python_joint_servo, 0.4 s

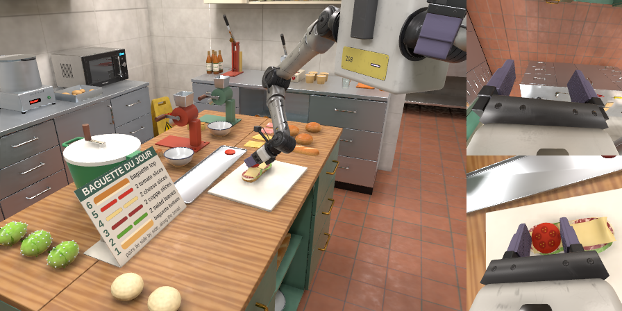R joints 19 51 -87 109 -16 -95 -46, 300 -354 97, 52 -60 -61, -76 -65 0, 52. L joints 13 106 7 107 -66 96 -32, 374 503 663, 13 -9 -99, -78 -63 -5, 94. Torso joints 672. Base. Camera 815 902 732, -30 -86 -41, -94 33 -1
right.servo_j([0.334, 0.898, -1.512, 1.899, -0.281, -1.654, -0.810])
right.gripper.move(0.052)
left.servo_j([0.225, 1.851, 0.130, 1.869, -1.151, 1.668, -0.558])
left.gripper.move(0.094)
torso.move(0.672)
base.move(0.000, 0.000, 0.000)

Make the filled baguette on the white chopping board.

right.servo_j([0.330, 0.885, -1.513, 1.865, -0.285, -1.635, -0.802])
